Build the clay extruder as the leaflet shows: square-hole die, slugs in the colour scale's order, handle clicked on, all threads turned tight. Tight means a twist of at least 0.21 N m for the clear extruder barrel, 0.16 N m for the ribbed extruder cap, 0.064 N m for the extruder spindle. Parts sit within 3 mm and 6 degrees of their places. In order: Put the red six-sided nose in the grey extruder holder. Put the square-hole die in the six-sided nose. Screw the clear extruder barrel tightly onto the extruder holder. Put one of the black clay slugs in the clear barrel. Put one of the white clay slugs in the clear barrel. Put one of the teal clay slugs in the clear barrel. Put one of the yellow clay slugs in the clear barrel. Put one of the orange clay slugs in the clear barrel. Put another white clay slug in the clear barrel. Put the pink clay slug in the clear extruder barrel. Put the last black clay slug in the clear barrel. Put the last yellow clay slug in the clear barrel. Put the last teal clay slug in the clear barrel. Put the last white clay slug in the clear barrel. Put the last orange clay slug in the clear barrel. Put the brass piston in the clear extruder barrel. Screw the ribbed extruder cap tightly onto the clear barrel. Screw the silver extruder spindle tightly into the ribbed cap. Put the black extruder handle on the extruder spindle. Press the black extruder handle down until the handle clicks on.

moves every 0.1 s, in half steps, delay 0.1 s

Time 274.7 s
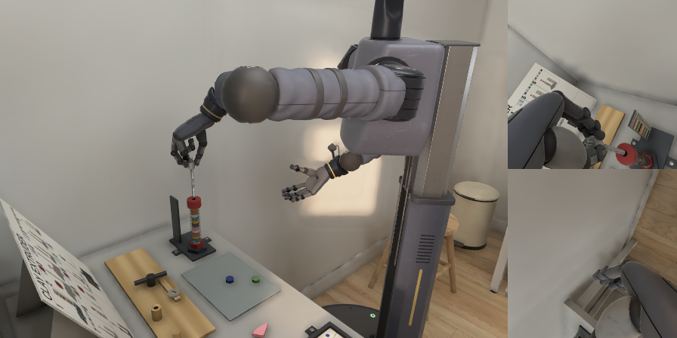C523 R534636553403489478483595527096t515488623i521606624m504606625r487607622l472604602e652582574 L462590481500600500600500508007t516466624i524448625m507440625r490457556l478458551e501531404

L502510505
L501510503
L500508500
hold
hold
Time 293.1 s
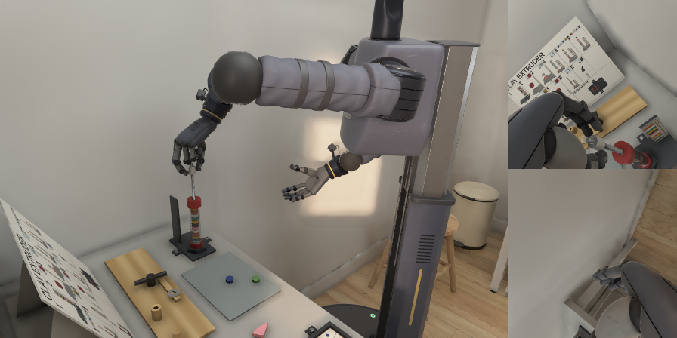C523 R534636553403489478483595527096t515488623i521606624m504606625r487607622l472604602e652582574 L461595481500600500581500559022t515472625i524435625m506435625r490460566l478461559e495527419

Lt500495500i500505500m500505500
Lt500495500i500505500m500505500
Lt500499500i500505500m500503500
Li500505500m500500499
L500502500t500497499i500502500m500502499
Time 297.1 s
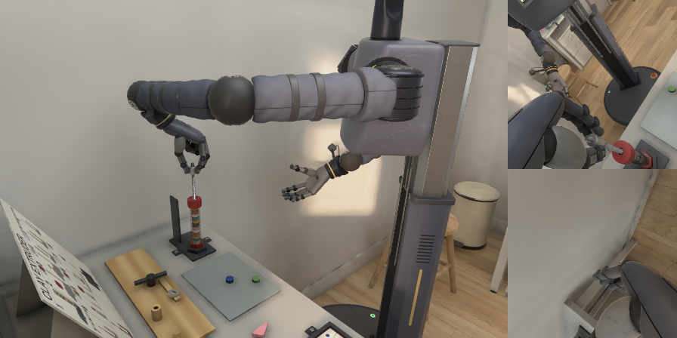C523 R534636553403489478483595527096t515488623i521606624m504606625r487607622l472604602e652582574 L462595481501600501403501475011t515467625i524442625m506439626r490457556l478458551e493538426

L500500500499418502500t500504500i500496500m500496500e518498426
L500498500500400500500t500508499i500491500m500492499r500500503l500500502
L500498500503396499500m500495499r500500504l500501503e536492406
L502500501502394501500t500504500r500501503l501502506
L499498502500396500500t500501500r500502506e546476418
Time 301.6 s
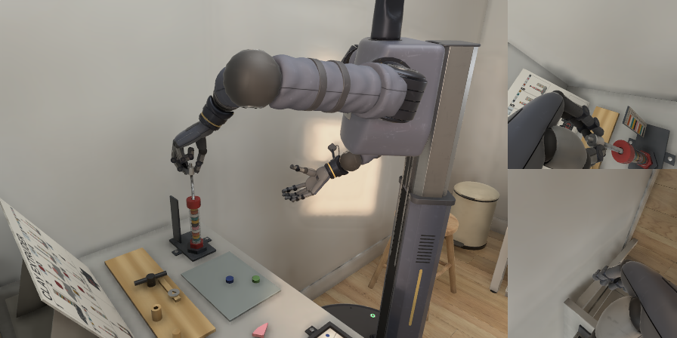C523 R534636553403489478483595527096t515488623i521606624m504606625r487607622l472604602e652582574 L462595481501600499599499489010t515466624i524442626m506440625r490460560l479460554e503525402

L500500500502584501500t500486495r500499498l500499498
L500500500501572498500e516488481
L500500500501566498500
L498500499502564501500r499499499l500499499
L498500499502564501500e500516496
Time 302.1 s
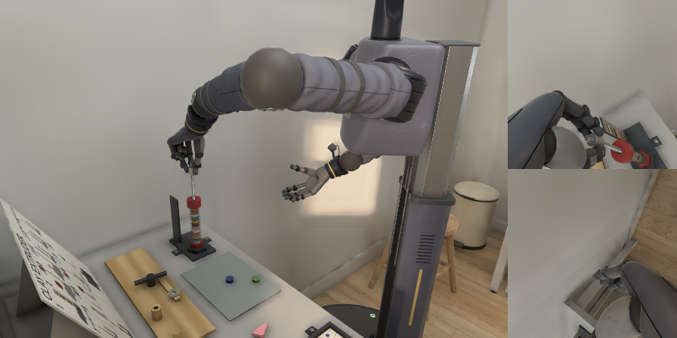C523 R534636553403489478483595527096t515488623i521606624m504606625r487607622l472604602e652582574 L462595481501600499564499423009t515466624i524443625m506440625r491459557l479459551e509524393

L501500498502564501500
L502500501500570500500r500498499
L502500501500578500500e478544523
L502500501500584500500
L500500500502594501500
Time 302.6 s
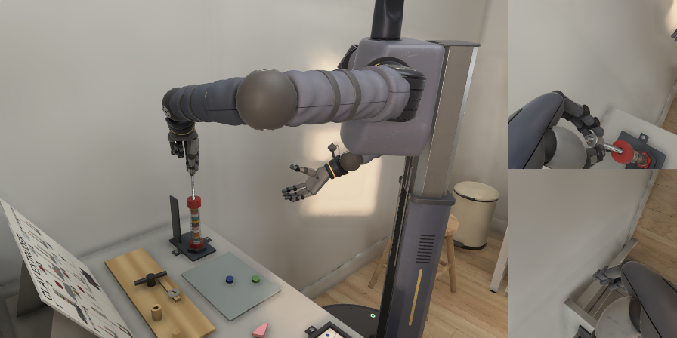C523 R534636553403489478483595527096t515488623i521606624m504606625r487607622l472604602e652582574 L462595481501600500506500400009t515466624i524443625m506440625r490457556l478458551e507532395

L500500500502602501500e461522572
L500502500500604500500
L500500500499604502500
L500500500499606502500e465502596
L501500498497596501500
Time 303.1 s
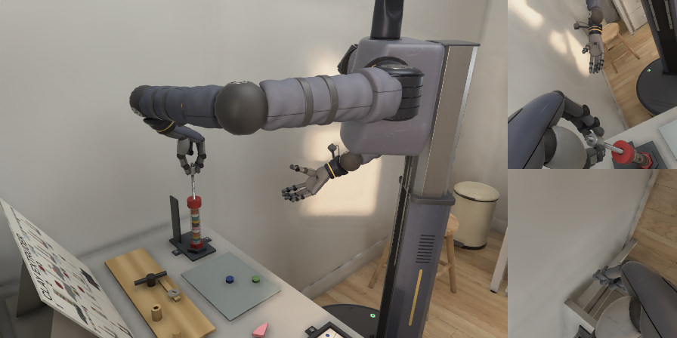C523 R534636553403489478483595527096t515488623i521606624m504606625r487607622l472604602e652582574 L462595481500600501424501434009t515466624i524443625m506440625r490457556l478458551e496539414

L501500498497558501500
hold
L499500497
hold
hold
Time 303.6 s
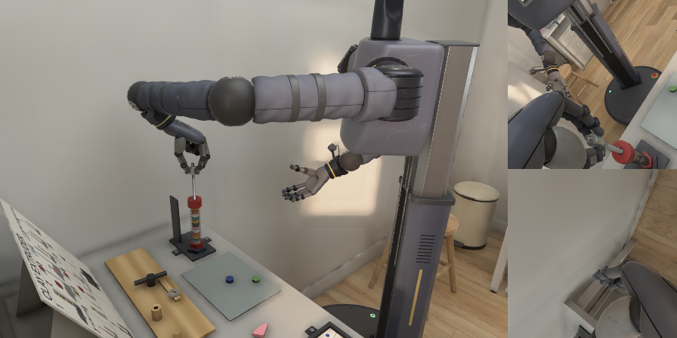C523 R534636553403489478483595527096t515488623i521606624m504606625r487607622l472604602e652582574 L462595481500600501403501474009t515466624i524443625m506440625r490457556l478458551e493539425

Lt500488496i499506498
L500500500500502500500t500495498i499502499m500503499
Lt500501500i500499500m500499500
L500500500500492500500t500501500i500498500m500498500
L500500500500456500500t500502500i500497500m500497500e508496461
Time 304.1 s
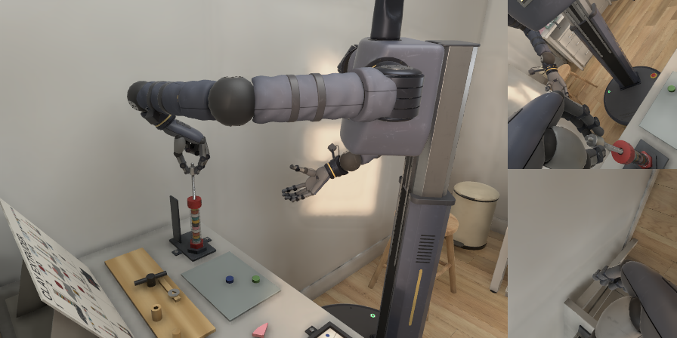C523 R534636553403489478483595527096t515488623i521606624m504606625r487607622l472604602e652582574 L462595481500600500403501475011t515467624i524442625m506440625r490457556l478458551e493539426

L500500500500418500500t500503500i500496500m500496500
L501500498500400500500t500508500i500491500m500492500r500501502l500501501
L503500499500396500500m500494500r500502506l501502506e538494403
L500498500500394500500t500504500r500501505l500501504
L499498502502396501500r500501503l500501503e542476422
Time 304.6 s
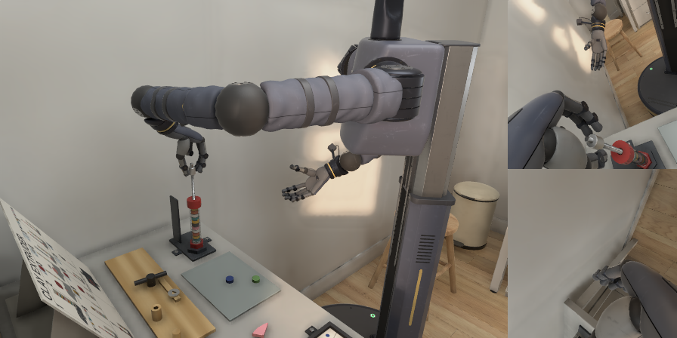C523 R534636553403489478483595527096t515488623i521606624m504606625r487607622l472604602e652582574 L462596481500600499442500419026t515474624i524434625m506432625r490458558l478459552e499538408

L501500503502402501500r500502503l501502503
L499498502502408501500r500502504l501502503e535446455
L499498502502420501500
L499498502500432500500
L501498503500438500500r500499501l500499501
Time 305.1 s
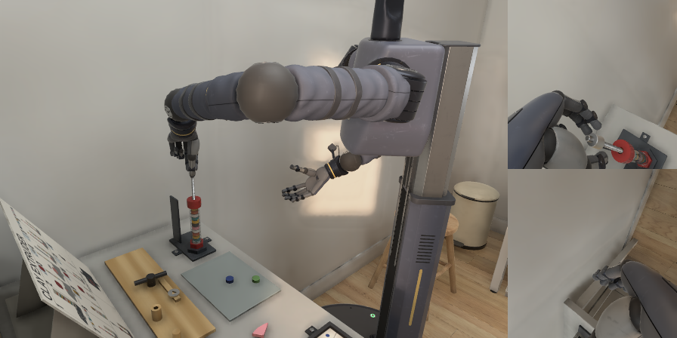C523 R534636553403489478483595527096t515488623i521606624m504606625r487607622l472604602e652582574 L462596481500600500525500403028t515475624i524432625m506431625r490461564l479462558e508527394

L502500501500440500500r500499501e506468501
L502500501501438498500r500499501e502504496
L498500499500434500500r500500501l500500501e495532497
L496500500500432500500
L496498500500424500500
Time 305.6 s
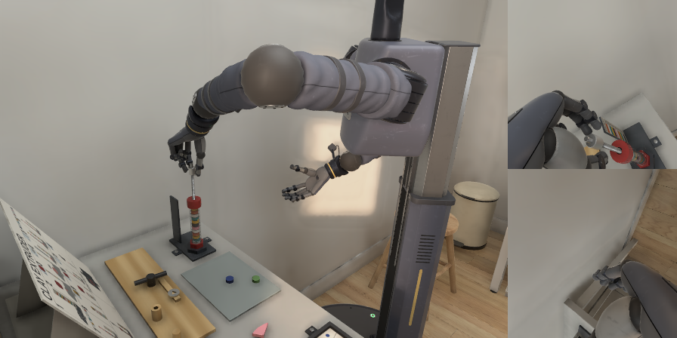C523 R534636553403489478483595527096t515488623i521606624m504606625r487607622l472604602e652582575 L462596481501600500574499432028t515475624i524432625m506431625r490460566l479461559e509524393

L497500501500412500500
L497500501499402502500
L499500502499398502500e456500577
L497498501500396500500
L498500499498396499500e462506588
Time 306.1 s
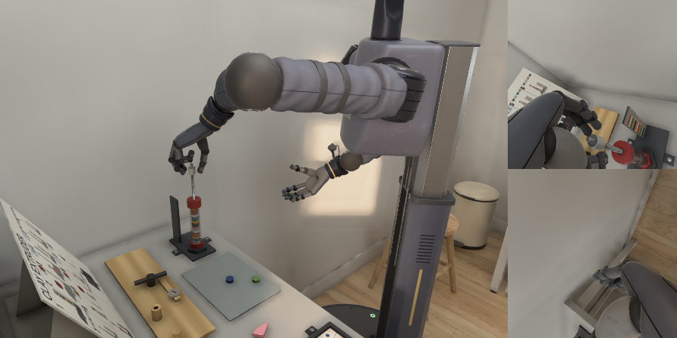C523 R534636553403489478483595527096t515488623i521606624m504606625r487607622l472604602e652582574 L462595481500600501600500508028t515475624i524432625m506431625r490460566l478461560e501526405

L501502498498426499500
L502502501498468499500
hold
hold
hold
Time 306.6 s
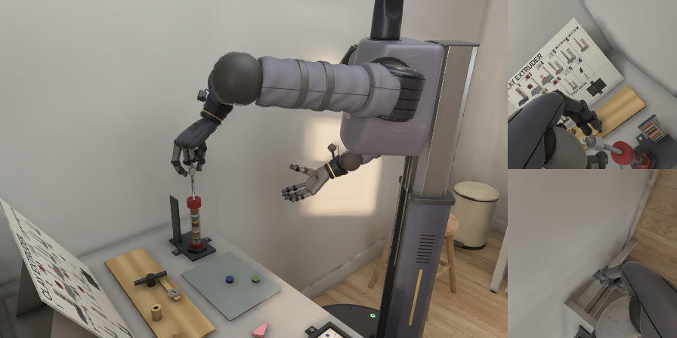C523 R534636554403489478483595527096t515488623i521606624m504606625r487607622l472604602e652582574 L461595481500600500582500557028t515475624i524432625m506431625r490460566l478461560e496527418

hold
Lt500495500i499505500m500505500
hold
Lm500505500
Lt500496500i500505500m500505500
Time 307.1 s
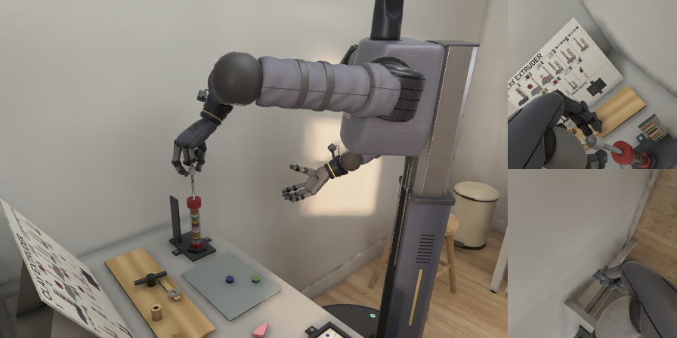C523 R534636553403489478483595527096t515488623i521606624m504606625r487607622l472604602e652582574 L461595481500600500582500557022t515472624i524435625m506434625r490460566l478461560e496527418

Lt500496500i500504500m500505500
Lt500496500i500505500m500505500
Lt500496500i500505500m500505500
Lt500501500i500505500m501500500
Lt500498499i500501499m500501499
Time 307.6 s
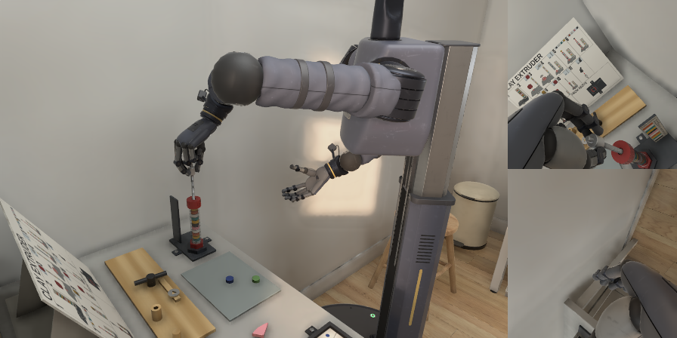C523 R534636553403489478483595527096t515488623i521606624m504606625r487607622l472604602e652582574 L461595481500600500582500557013t515468625i524441626m506440626r490460566l478461560e496527418

Lt501491498i499502499m500503498r500500499l501499499
L500500500t501486496i499503498m500506497r500500497l501500497
Lt501488497m500505498
L500500500500512500500i499505499m500506498r500500497l501500497
L500500500500550500500r500500497l501500497e516490459
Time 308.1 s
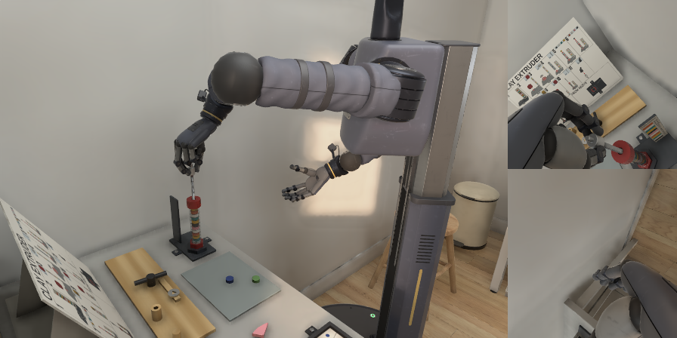C523 R534636553403489478483595527096t515488623i521606624m504606625r487607622l472604602e652582574 L461595481500600500582500557011t515467624i524442625m507440625r490460564l479461557e496527418

L501500498500586500500r500500497
L503500499500602500500t500488497i499505498r500500497l500500498e538494416
L503500499500604500500t500487496i499506498m499506498r500500497l500500498
L502500501502602501500t500485495i499506497m499507497e544502423
L502500501503598499500r500499498l500499498e539492443
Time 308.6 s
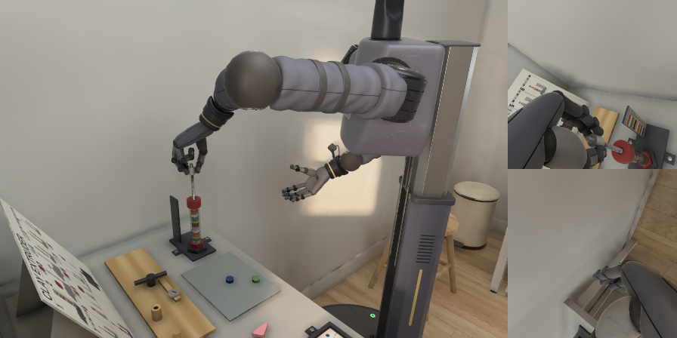C523 R534636553403489478483595527096t515488623i521606624m504606625r487607622l472604602e652582574 L462595481500600499599499488010t516467625i523442625m506441625r491460559l479461554e503526402

L500500500502586501500e527484467
L500500500502572501500t499486495i499507498
L500500500500566500500r499499499l500499499
L500500500500564500500
L498500499500564500500
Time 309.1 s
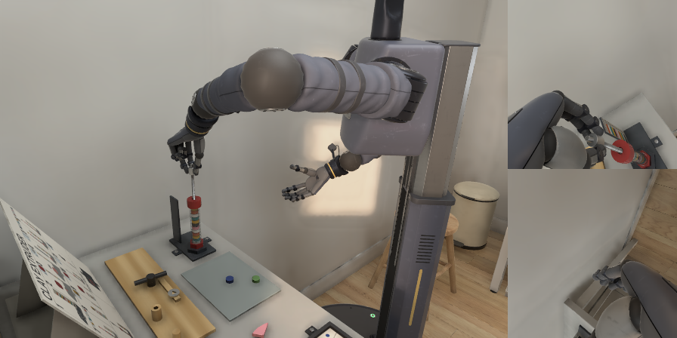C523 R534636553403489478483595527096t515488623i521606624m504606625r487607622l472604602e652582574 L462596481500600500564499423010t516466624i524442625m506441625r491459557l479460552e509524393

L500500500502564501500r500499499l500499499e492530503
L501500498502570501500
L503500499500580500500
L502500501500588500500
L500500500500596500500e463530558
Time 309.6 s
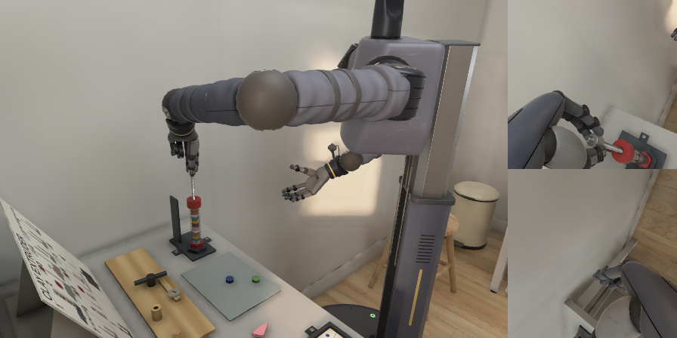C523 R534636553403489478483595527096t515488623i521606624m504606625r487607622l472604602e652581574 L462596481500600500505500400010t516466624i524442625m506441625r490458556l478458551e507533395

L500500500500602500500t498486495r500499500
L502500501500604500500e456512587
L500500500500604500500
L501500498499606502500
L501500498499592502500e473496584
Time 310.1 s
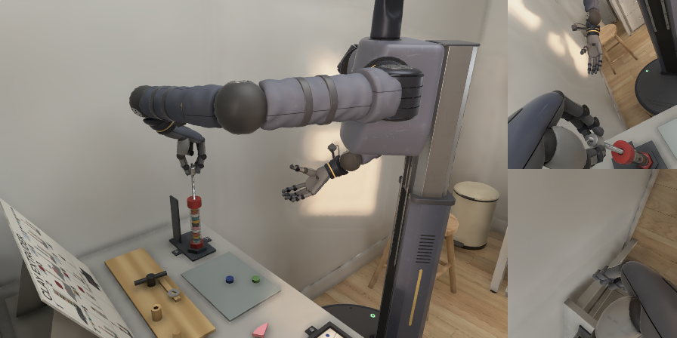C523 R534636553403489478483595527096t515488623i521606624m504606625r487607622l472604602e652582574 L462596481501600501423501436010t515466624i524442625m506441625r490457556l478458550e496539414

L500500500497554501500
hold
hold
hold
hold
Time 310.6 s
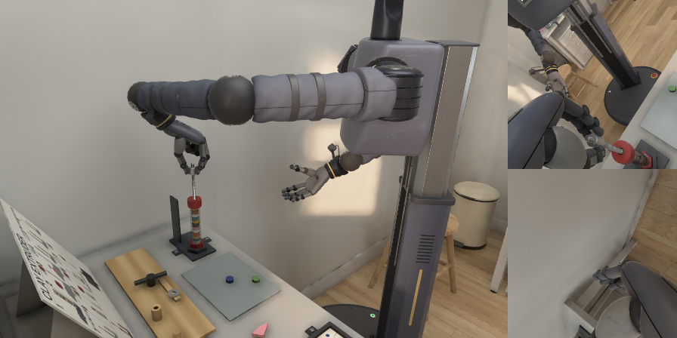C523 R534636553403489478483595527096t515488623i521606624m504606625r487607622l472604602e652582574 L462596481501600501403501474010t515466624i524442625m506441625r490457556l478458550e493538426

Lt500488496i499505498m500506497
Lt500494499i499502499m500503499
Lt500501500i500499500m500499500
L501500498500494500500t500502500i500498500m500498500
L500500500500458500500t500503500i500497500m500497500
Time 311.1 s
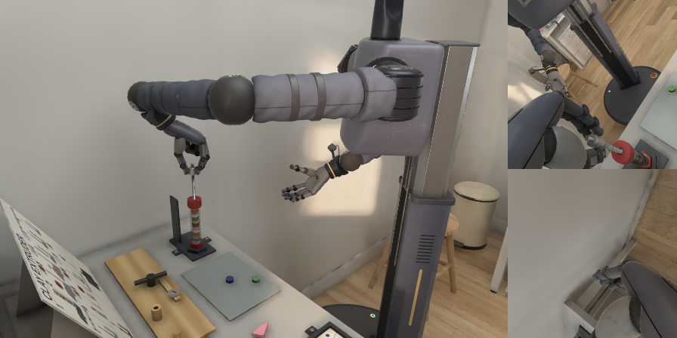C523 R534636553403489478483595527096t515488623i521606624m504606625r487607622l472604602e652582574 L462596481500600500403500474011t515467625i524442625m506441625r490457556l478458550e493538426

L500500500500418500500t500503500i500496500m500496500e518500426
L501500498500398500500t500507500i500491500m500492500r500502502l500501501
L501498498500396500500r500501504l500502505
L500498500502396501500t500503500l500502504e543484410
L499500502502396501500t500501500r500501506l501501506
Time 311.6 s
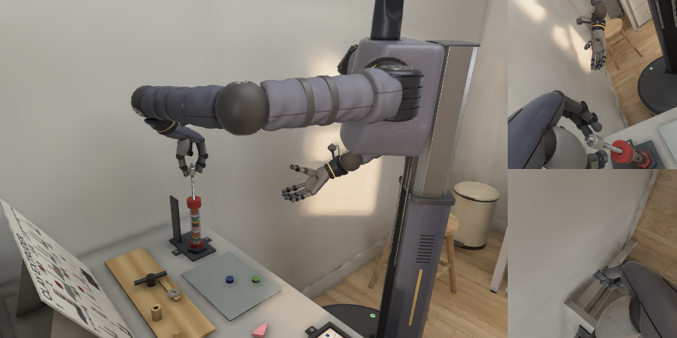C523 R534636553403489478483595527096t515488623i521606624m504606625r487607622l472604602e652582574 L462596481500600499442500419026t515474624i524433625m506433625r490459558l478459552e499538408

L501500503502398501500
L501498503502404501500r500501505l501500504e535446455
L499496502502418501500r500500502
L499498502500432500500r500500502
L501500503501438498500l500500501
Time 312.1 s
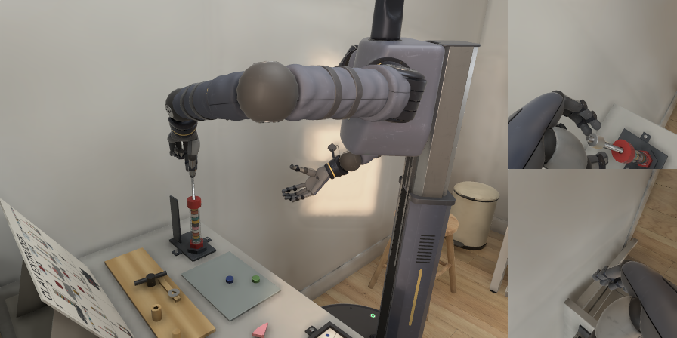C523 R534636553403489478483595527096t515488623i521606624m504606625r487607622l472604602e652582574 L462595481500600500527500404029t515475624i524431625m506431625r490460565l479461559e508527393

L502500501501440498500e504478500
L500500500500438500500e500514496
L498502499500434500500e495532497
L496500500500430500500
L496498500500422500500
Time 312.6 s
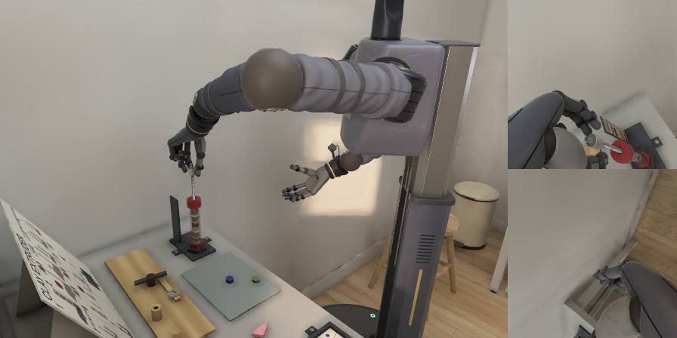C523 R534636553403489478483595527096t515488623i521606624m504606625r487607622l472604602e652582574 L462596481501600500575499434029t515475624i524431625m506431625r490460566l479461560e509525393

L497498501499410502500
L499500502500402500500
L499500502500398500500e456496581
L498502499498396499500
L498500499498400499500
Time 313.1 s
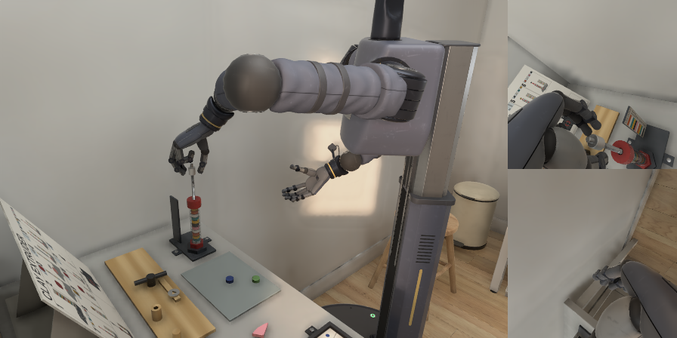C523 R534636553403489478483595527096t515488623i521606624m504606625r487607622l472604602e652582574 L462596481501600501599499511029t515475624i524431625m506431625r490460566l479461560e501526406

L500500500498434499500
L503500499498474499500
hold
hold
hold
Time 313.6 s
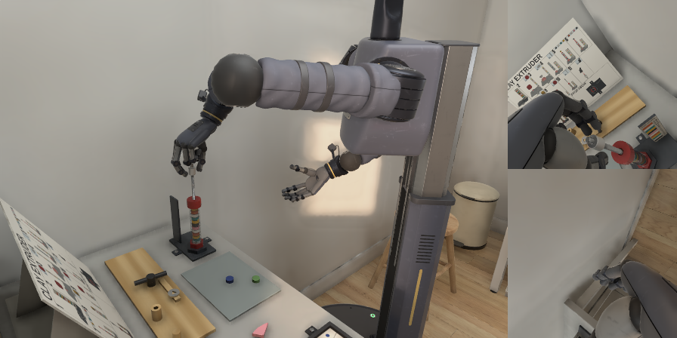C523 R534636553403489478483595527096t515488623i521606624m504606625r487607622l472604602e652582574 L462595481500600500583500556029t515475624i524431625m506431625r490460566l479461560e496528418

hold
Lt500495500i500504500m501505500
hold
Lt500495500i500504500m500505500
Lt500495500i500504500m500505500
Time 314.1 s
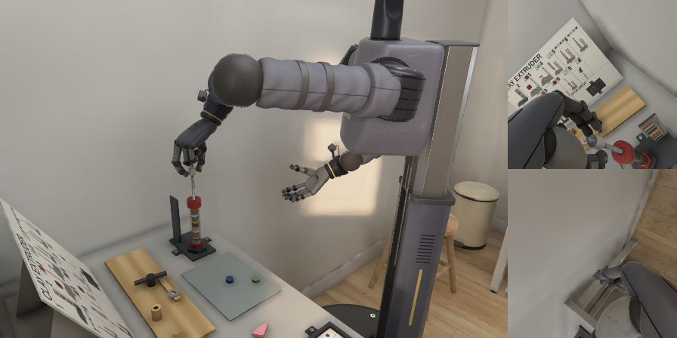C523 R534636553403489478483595527096t515488623i521606624m504606625r487607622l472604602e652582574 L462596481500600500583500556023t515472624i524434625m507434625r490460566l479461560e496528418

Lt500496500i500504500m500505500
Lt500495500i500504500m500505500
Lt500495500i500505500m500506500
Lt500500499i500505500m500501500
Lt500500499i500505500m500500499
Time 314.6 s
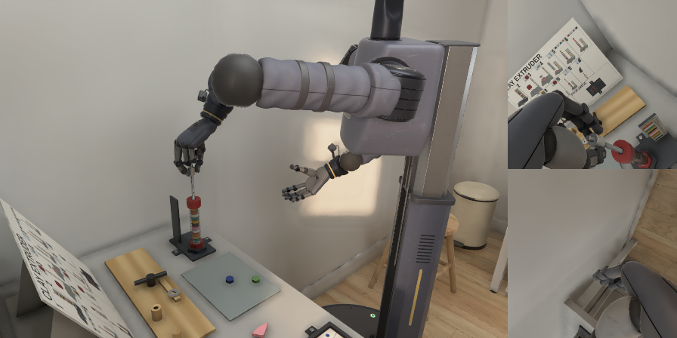C523 R534636553403489478483595527096t515488623i521606624m504606625r487607622l472604602e652582574 L462595481500600500583500556013t515468625i524440625m506440626r490460566l479461560e496528418

Lt500494498i500501499m500503498
Lt501487497i499501499m500506498r500500498l500500498
Lt501485497i499502499m499507498r500500497
L500500500500520500500t501487497i499504499l501500497e505492489
L499500502500560500500i499505498m499508497r500500497
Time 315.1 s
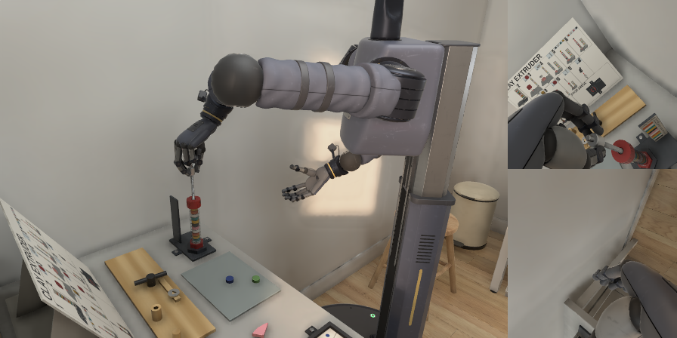C523 R534636553403489478483595527096t515488623i521606624m504606625r487607622l472604602e652582574 L462596481500600500583500556011t515466624i524441625m507441626r490460564l479461558e496528418

L500502500500590500500i499506498r500500497l501499498e531490426
L501502498500602500500t500488496l500500498
L503500499502604501500t500486496i499506498m500508497r500500497l500500498
L503502499503602499500t500485495i499507498m500509496l500500498e544502428
L502502501500594500500r500500497l500499498e534486452
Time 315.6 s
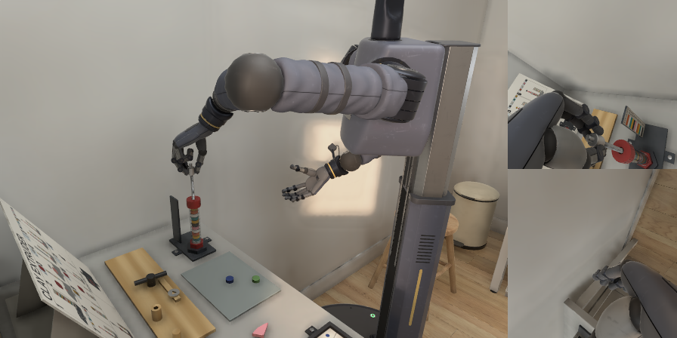C523 R534636553403489478483595527096t515488623i521606624m504606625r487607622l472604602e652582574 L462596481500600500599500483010t516466625i524441625m506441626r491460560l479460555e504527400

L500500500502582501500l500499498
L500502500503570499500r499499498l500499498
L500502500501564498500
L500500500500564500500e502502496
L500500500502564501500t499485495r500499499l500499499
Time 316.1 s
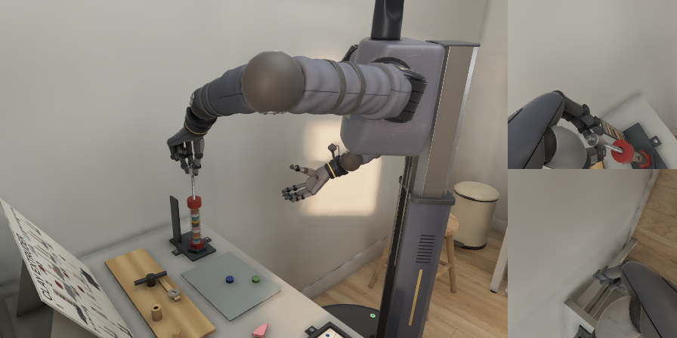C523 R534636553403489478483595527096t515488623i521606624m504606625r487607622l472604602e652582574 L462596481501600500562499421009t516466625i524442625m506442626r490459557l478459552e509525392

L500500500502564501500
L501502498500572500500e485540513
L501502498500582500500r500498499
L502502501500590500500
L502502501500596500500e462528560
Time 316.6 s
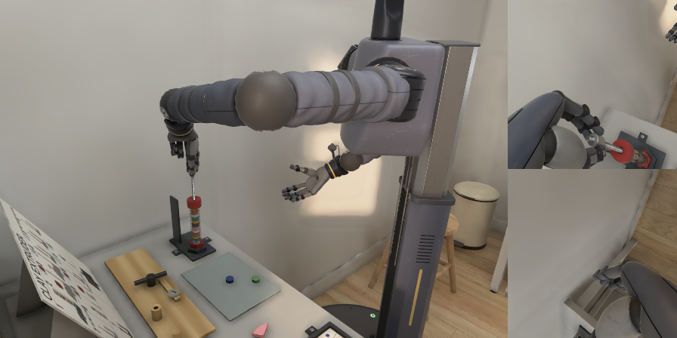C523 R534636553403489478483595527096t515488623i521606624m504606625r487607622l472604602e652582574 L462596481501600500501500400009t516466625i524442625m506442626r490458556l478458551e506533395

L500502500500602500500
L500502500500604500500
L500502500499604502500e461506594
L500502500499606502500
L499500497499586502500
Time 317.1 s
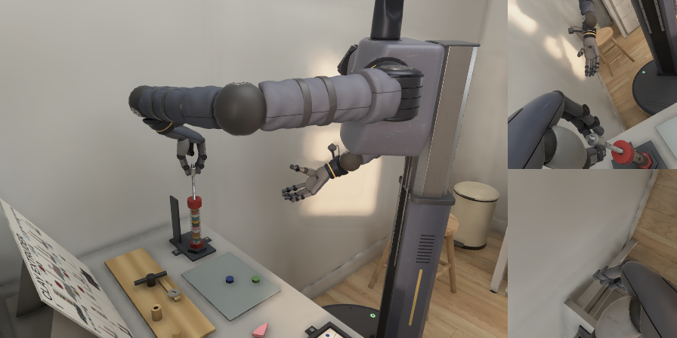C523 R534636553403489478483595527096t515488623i521606624m504606625r487607622l472604602e652582574 L462596481500600501421501439009t516466625i524442625m506442626r490457556l478458551e496539415

L498500499498544499500
L499500497497512501500
hold
hold
hold
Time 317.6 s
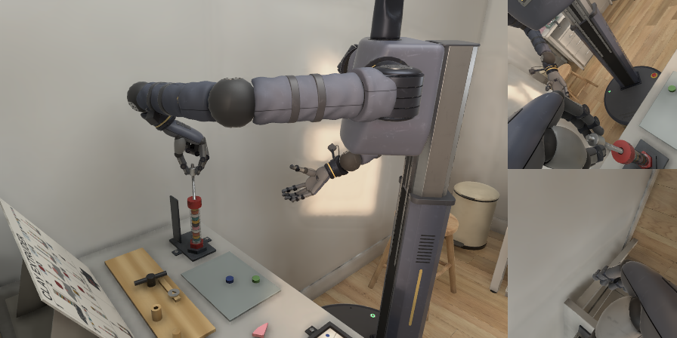C523 R534636553403489478483595527096t515488623i521606624m504606625r487607622l472604602e652582574 L462596481500600501403501474009t516466625i524442625m506442626r490457556l478458551e493539425

Lt499489497i499504498m500506497
L500502500500502500500t500497499i500501499m500502499
Lt500501500i500499500m500499500
L500500500500492500500t500502500i500498500m500498500
L500500500500456500500t500503500i500496500m500497500e507494463
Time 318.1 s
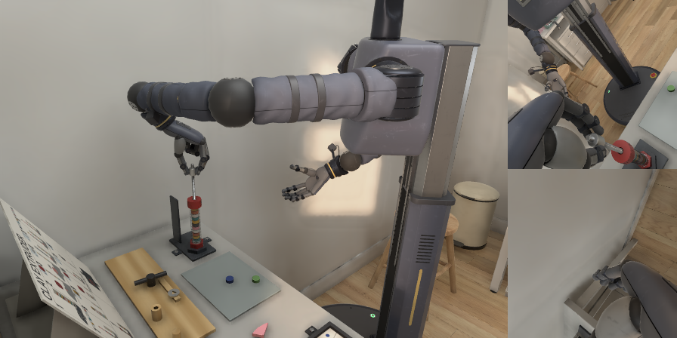C523 R534636553403489478483595527096t515488623i521606624m504606625r487607622l472604602e652582574 L462596481500600500403500475012t516467625i524441625m506441626r490457556l478458551e493539425

L500502500500418500500t500504500i500495500m500495500
L501500498500400500500t500508499i500492500m500491499r500501502l500500503
L501500498500396500500t500506499m500493499r500502506l501502505e534494406
L499498502502396501500t499503500m500496500r500502504l501503505
L500498504502396501500i499499500r500502507l501502505e542476422
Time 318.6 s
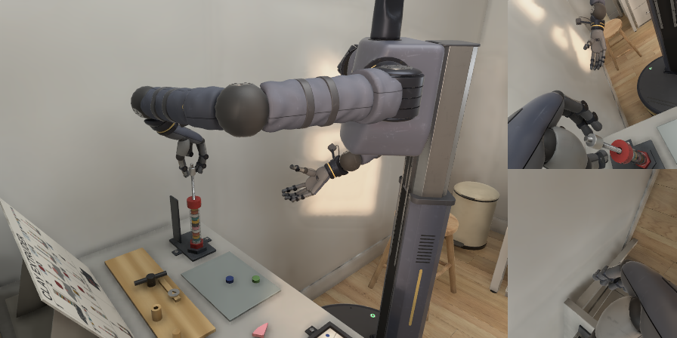C523 R534636553403489478483595527096t515488623i521606624m504606625r487607622l472604602e652582574 L462596480500600499442499419027t516475624i524433625m506432625r490458558l478459553e499538408

L501498503502400501500l500500503
L502498501502404501500r500500504l500500502e537448451
L502498501502416501500r500500502l500500502e525438476
L499498502502432501500
L499498502501440498500r500500501
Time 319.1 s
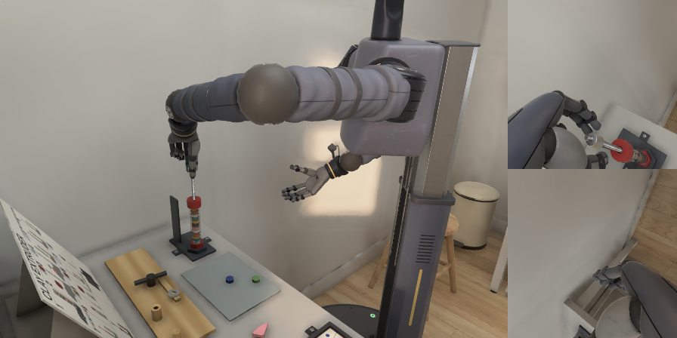C523 R534636553403489478483595527096t515488623i521606624m504606625r487607622l472604602e652582574 L462596481500600499526499404029t515475625i523432625m506431626r490460565l479461559e508527393

L502500501501440498500e504480500
L502500501500438500500e500514496
L498500499500436500500e495534497
L496500500500432500500
L497500501500420500500
